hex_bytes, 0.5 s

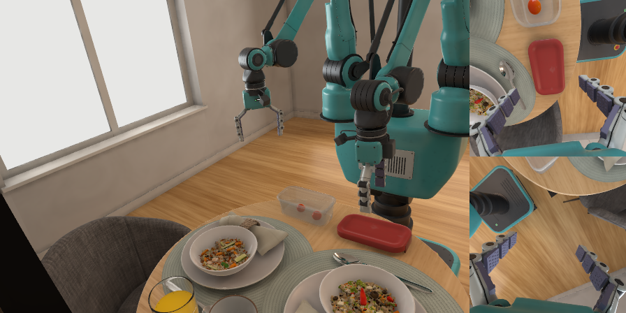R 34 401 1020, 0 100 -1, -100 0 -6, 116. L 278 465 685, 5 100 -4, 58 1 81, 116. Camera 1328, -6 41 91, 99 14 0

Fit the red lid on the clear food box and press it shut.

7FE80080780080080000081980395D8138008A9000
